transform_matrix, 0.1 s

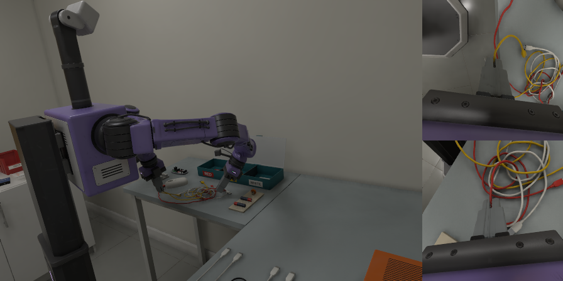R 489 -119 43, -47 37 -80, 62 79 0, 2. L 290 37 77, 21 5 -98, 98 -6 20, 2. Base. Camera -226 -1012 573, 59 76 -26, 76 -64 -12
right matrix: -0.631 0.616 -0.472 0.489 0.493 0.788 0.369 -0.119 0.599 0.000 -0.801 0.043; gripper: 0.002
left matrix: 0.044 0.978 0.205 0.290 0.997 -0.056 0.050 0.037 0.060 0.202 -0.977 0.077; gripper: 0.002
base: 0.000 0.000 0.000

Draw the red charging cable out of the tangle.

right matrix: -0.631 0.615 -0.473 0.488 0.493 0.788 0.368 -0.119 0.599 -0.001 -0.801 0.043; gripper: 0.000
left matrix: -0.173 0.965 0.198 0.288 0.984 0.162 0.069 0.034 0.035 0.207 -0.978 0.063; gripper: 0.000
